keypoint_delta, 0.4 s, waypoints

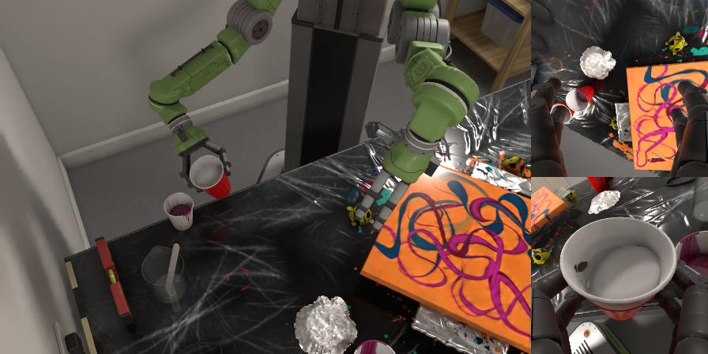R -130 1046 797, 51 50 -70, -86 32 -40, 70, tips 18 -43 147, 18 43 147, -18 39 146, -18 -40 146. L 235 776 555, -16 99 -2, 58 11 81, 126, tips 18 74 147, 18 -74 147, -18 -74 147, -18 74 147. Camera 1152, 1 79 61, 100 -1 0

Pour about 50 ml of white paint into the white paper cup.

R469492480500492506537510528t500506499i500490499m500490499r500510499 L500500500
